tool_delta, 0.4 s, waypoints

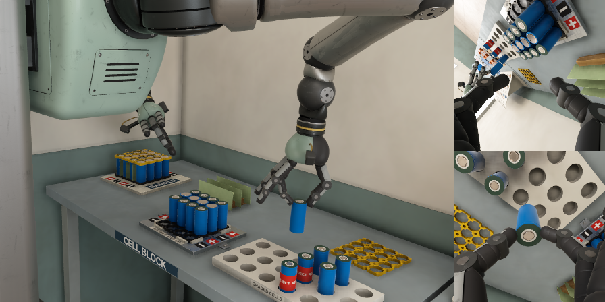R 176 344 963, -5 100 1, -100 -5 3, 25, tips 0 -23 144, 23 86 141, 0 20 145, -23 89 140. L -148 321 1280, 52 63 -57, 21 55 80, 46, tips 0 33 144, 23 -103 129, 0 -31 146, -23 -102 129. Base. Camera 511, 1 25 97, 100 -5 0

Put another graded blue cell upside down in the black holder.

R473553477481482499485t500524489i500498501m500466482r500500500 L499474513518482500500t500500500i500500500m500500500r500500500 B500500500
